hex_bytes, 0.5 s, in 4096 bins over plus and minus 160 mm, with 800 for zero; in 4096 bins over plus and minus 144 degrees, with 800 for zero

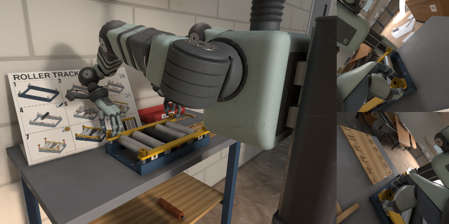R 22 296 939, 1 100 0, 85 -1 -52, 28, tips 13 19 104, 20 59 105, 5 60 105, -8 34 55. L -192 298 726, 1 100 -1, -85 1 53, 28, tips 13 -19 104, 20 -60 105, 6 -60 105, -8 -34 55. Base. Camera 375, 1 29 96, 100 -2 0

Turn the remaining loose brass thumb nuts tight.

8077F37FB80580088FF4183197A74C7DF7537B47F475A7A08007FF7DF80780580D801801887F748366667307E08C97AD7F18BB7A18008007D7800800800
